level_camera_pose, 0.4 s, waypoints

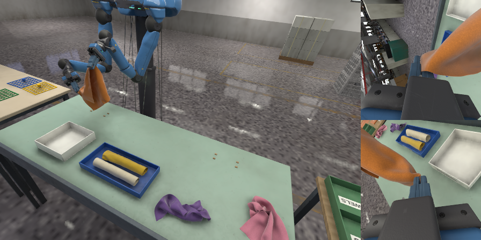R -630 560 1040, 55 52 -65, -83 35 -42, 3. L -469 359 960, -16 54 -82, 34 81 47, 6. Base. Camera 824, 5 58 81, 100 -8 0
R343640510555552435417535458003 L383590490484554418534581547006 B500500500

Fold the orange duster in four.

R342643510562549439422531446030 L383589490485554417535581547000
